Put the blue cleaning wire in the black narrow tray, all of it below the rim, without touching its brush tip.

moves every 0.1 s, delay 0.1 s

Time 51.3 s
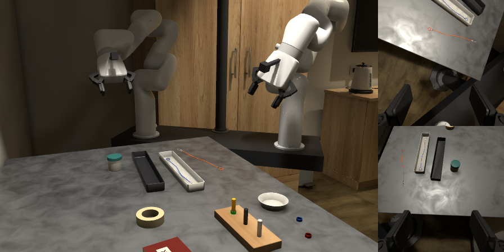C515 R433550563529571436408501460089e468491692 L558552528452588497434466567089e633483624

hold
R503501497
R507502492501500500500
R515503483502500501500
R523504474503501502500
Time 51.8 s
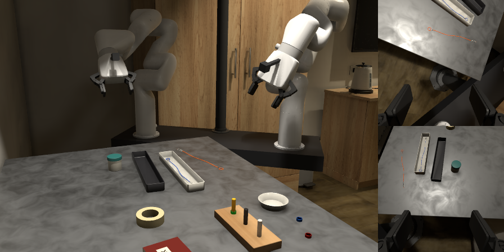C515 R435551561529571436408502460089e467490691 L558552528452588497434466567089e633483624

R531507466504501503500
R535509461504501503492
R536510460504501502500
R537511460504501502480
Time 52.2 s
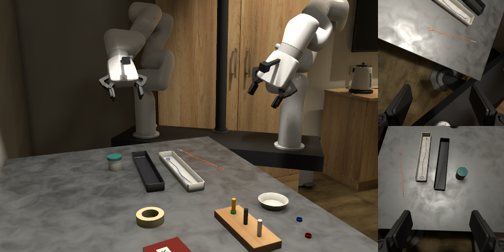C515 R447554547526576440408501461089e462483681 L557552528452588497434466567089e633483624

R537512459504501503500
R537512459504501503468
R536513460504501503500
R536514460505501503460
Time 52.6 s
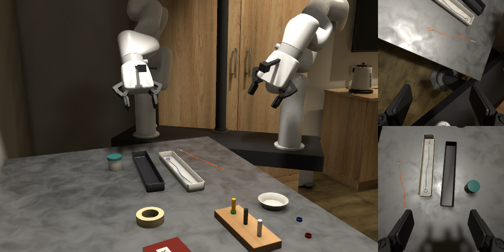C515 R462559531523580445407500462079e458476663 L558552528452588497434466567089e633483624

R535515461504501503500
R535515460504501502500
R534516462504501502485
R534517460503501502500
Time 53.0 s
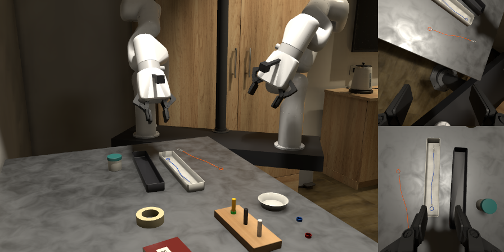C515 R476565515519585451407500463043e452475641 L558552528452588497434466567089e633483624

R532520463503501502500
R531522465504501502500e495520449
R523519472504501502500
R517514481
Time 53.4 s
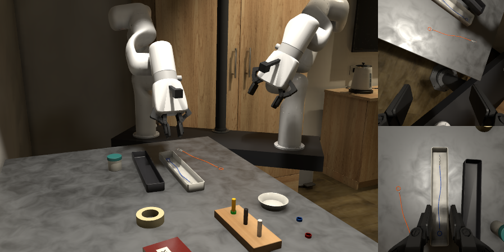C515 R489572501516588455406499465030e444481619 L557552528452588497434466567089e633483624

R508508489
R503503495500500501500
hold
hold
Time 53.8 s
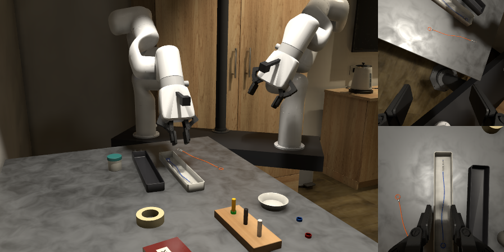C515 R492575497515589456406498465030e446485612 L558552528452588497434466567089e633483624

R499501501
hold
hold
R500502497503500501496
R501504493506500502486
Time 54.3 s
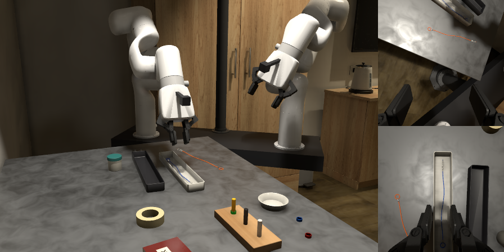C515 R492575497514589457406498465030e446485612 L558552528452588497434466567089e633483624

R503508488511500503500
R503511485514500505493
R503514483517501506500
R503517484519501506500
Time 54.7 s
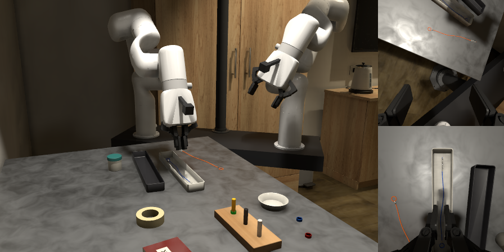C515 R493579492510595471406499465010e447491604 L558552528452588497434466567089e633483624

R503518487519500506500
R501519490517500506500
R500516495512500505500
R501512497507500503500
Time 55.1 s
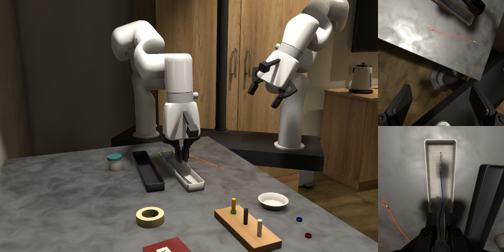C515 R494586487502600495406500465010e452507589 L557552528452588497434466567089e633483624

R500506499
hold
R499500500500501500500
hold
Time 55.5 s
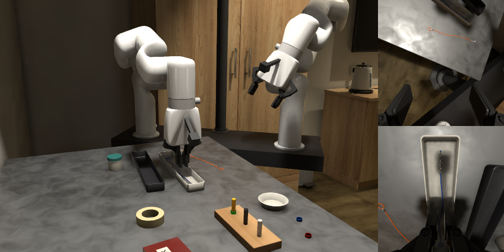C515 R494589487500600500406500465010e455513586 L558552528452588497434466567089e633483624

hold
R500501500
R500503499
R500505499
R500506500
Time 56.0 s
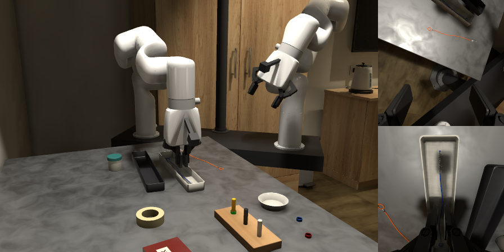C515 R494589487500600500406500466010e455513586 L558552528452588497434466567089e633483624

R501506500
R500506500
R500506500
R499506500
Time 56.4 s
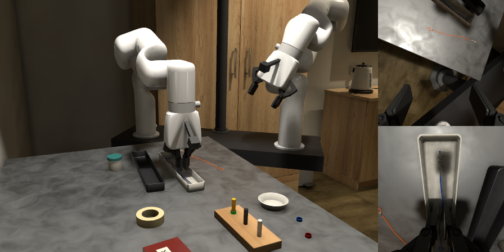C515 R494592486500600500406500466010e455514585 L558552528452588497434466567089e633483624

R499506500
R499506500
R499506500
R500505499
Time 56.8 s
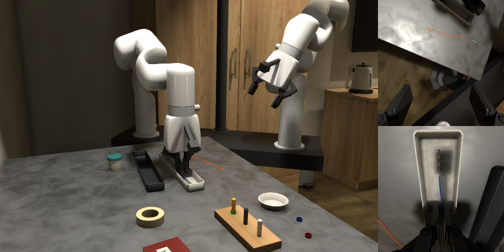C515 R494594487500600500406500466010e455514585 L558552528452588497434466567089e633483624

R499506500
R500504500
R500504500
R500504499
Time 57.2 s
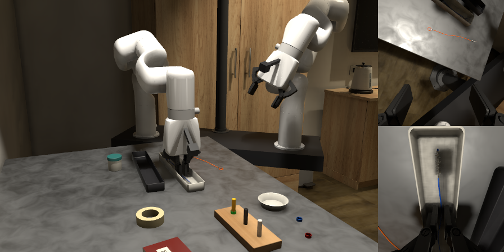C515 R494596487500600500406500466010e455515585 L558552528452588497434466567089e633483624

R500505500
R500500500
hold
hold
R500500500
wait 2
R500500500500500500490
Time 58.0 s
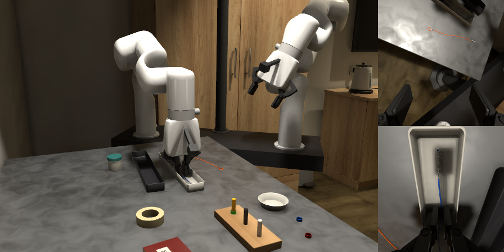C515 R494596486500600500406500466010e455515584 L558552528452588497434466567089e633483624

hold
hold
hold
R500499500
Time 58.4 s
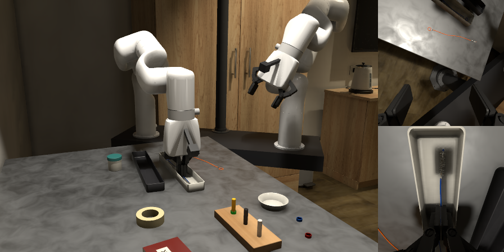C515 R494596486500600500406500466001e455515584 L558552528452588497434466567089e633483624

R500496500
R500490500
R500482500
R500476500
